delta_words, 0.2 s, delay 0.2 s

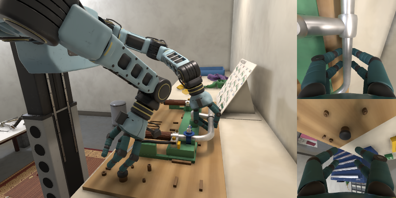R -108 278 429, -54 79 -28, 46 0 -89, 39, tips 18 -28 131, 19 28 131, -19 28 131, -19 -28 131. L 223 297 663, 36 93 -12, 88 -38 -29, 15, tips 18 16 130, 19 -15 130, -19 -14 130, -19 16 130. Base. Camera 364, -2 26 96, 100 6 0

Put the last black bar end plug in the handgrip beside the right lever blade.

R right 14 down 21 away 10 tipnear 10 tipleft 20 open 1t500500500i500500500m500500500r500500500 L down 1 close 15t500479490i500532480m500534479r500465477 B500500500
